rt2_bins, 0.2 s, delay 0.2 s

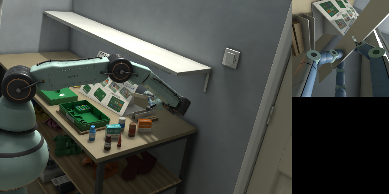R 630 -12 176, 11 96 -26, 28 23 93, 18, tips 0 -2 141, 23 12 147, -20 12 148. Base. Camera -380 -1091 779, 62 69 -38, 77 -63 14

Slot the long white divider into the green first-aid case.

0 93 128 151 75 183 106 249 128 128 128 128 128 128 128 128 128 128 128 128
